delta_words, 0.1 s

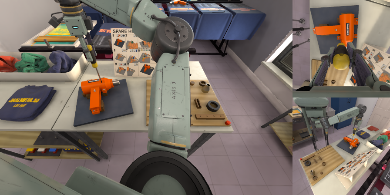R -244 261 460, -2 100 0, -20 -1 98, 30. Base. Head 20 50. Camera 536, 0 77 64, 100 0 0

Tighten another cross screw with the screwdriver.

R left 8 up 3 away 30 ccw 26 close 9 B500500500
